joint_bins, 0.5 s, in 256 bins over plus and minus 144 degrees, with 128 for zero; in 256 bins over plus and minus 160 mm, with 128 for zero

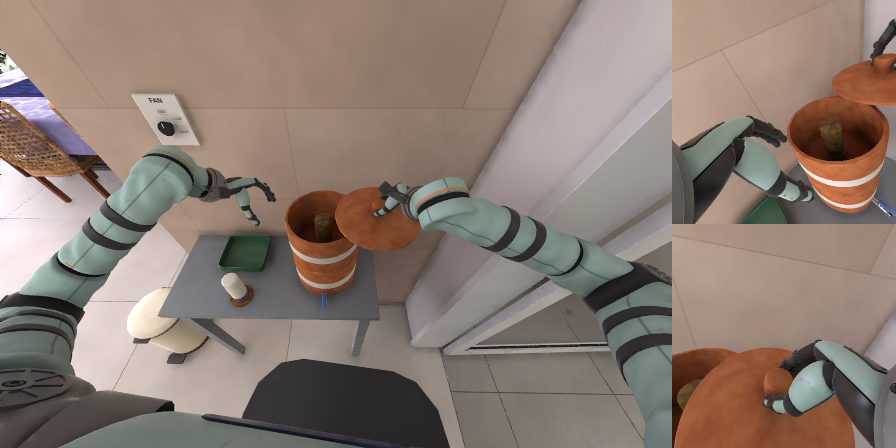R joints 56 44 -50 122 60 -97 138, 480 -46 380, 19 54 -82, 95 -32 0, 27, tips 13 19 105, 18 60 106, 3 58 106. L joints 25 56 -8 123 91 -90 69, 442 228 379, -4 -38 -92, -99 15 -2, 66, tips 13 -1 105, 18 -79 106, 4 -81 105. Torso joints 350. Base. Head 7 47. Camera 91 10 757, 65 8 -76, 12 -99 0

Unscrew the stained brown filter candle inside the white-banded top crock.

119 144 134 135 129 140 119 41 128 128 128 128 128 128 128 128 128 133 126 126 119 139 126 107 205 128 127 128 128 129 128 128 129 128 128 128 128 128 128 128
